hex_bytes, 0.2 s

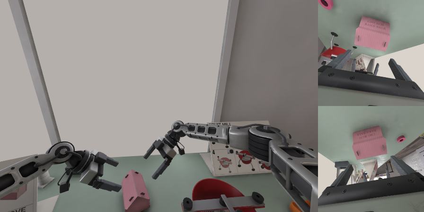R -38 387 405, -65 71 -28, 40 0 -91, 110. L -170 379 349, 64 71 29, -41 0 91, 110. Base. Camera 553, 0 27 96, 100 0 0

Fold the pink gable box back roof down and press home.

78F80472280080080000079F7F872A800800800005800800800
